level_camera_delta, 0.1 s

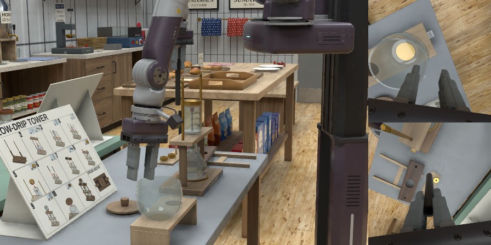R -22 167 1984, -1 100 1, -93 0 -36, 16. L -99 346 1258, -11 99 -8, -79 -13 -60, 34. Base. Camera 527, 0 18 98, 100 1 0

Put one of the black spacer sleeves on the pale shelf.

R502463457499493499493 L500500500 B500500500
